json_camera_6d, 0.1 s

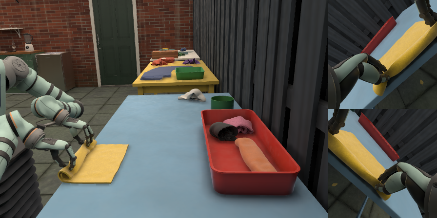R -297 179 816, 30 92 26, 95 -28 -13, 5, tips 13 30 104, 18 47 106, 4 48 105. L -290 130 978, 30 92 26, -95 28 13, 2, tips 13 -31 105, 18 -46 105, 4 -45 104. Base. Camera 425, -4 -96 -29
{"right": {"position": [-0.297, 0.179, 0.816], "rotation": [0.047, -0.288, 0.956, 0.952, -0.277, -0.131], "gripper": 0.005, "thumb": [0.013, 0.030, 0.104], "index": [0.018, 0.047, 0.106], "middle": [0.004, 0.048, 0.105]}, "left": {"position": [-0.290, 0.130, 0.978], "rotation": [-0.043, 0.290, -0.956, -0.952, 0.277, 0.127], "gripper": 0.002, "thumb": [0.013, -0.031, 0.105], "index": [0.018, -0.046, 0.105], "middle": [0.004, -0.045, 0.104]}, "base": [0.000, 0.000, 0.000]}

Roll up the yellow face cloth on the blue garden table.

{"right": {"position": [-0.292, 0.177, 0.815], "rotation": [0.047, -0.287, 0.957, 0.985, -0.145, -0.092], "gripper": 0.000, "thumb": [0.014, 0.040, 0.101], "index": [0.017, 0.040, 0.103], "middle": [0.004, 0.045, 0.104]}, "left": {"position": [-0.285, 0.128, 0.978], "rotation": [-0.043, 0.291, -0.956, -0.986, 0.145, 0.088], "gripper": 0.000, "thumb": [0.014, -0.042, 0.101], "index": [0.017, -0.038, 0.102], "middle": [0.004, -0.044, 0.104]}, "base": [0.000, 0.000, 0.000]}
